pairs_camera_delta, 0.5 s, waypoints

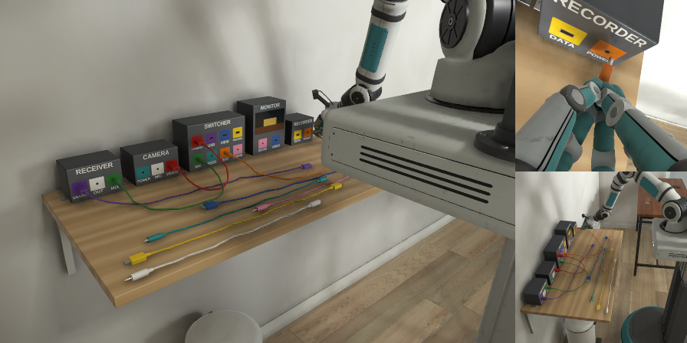R 208 -132 1299, -36 35 87, 93 13 33, 2, tips 0 -9 150, 4 -1 149, 9 7 152, -1 7 150, -6 -1 150. Base. Camera 1336, 1 -93 -38

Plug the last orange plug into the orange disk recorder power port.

position x=-3 y=-2 z=+2 rotation rx=-6.1 ry=-0.1 rz=-3.6 grip=+78 thumb thumb_x=+0 thumb_y=+46 thumb_z=-43 index index_x=-54 index_y=+18 index_z=-66 middle middle_x=-40 middle_y=-49 middle_z=-71 ring ring_x=+32 ring_y=-50 ring_z=-68 little little_x=+56 little_y=+17 little_z=-67 | base forward=+0 left=+0 turn_left=+0.0
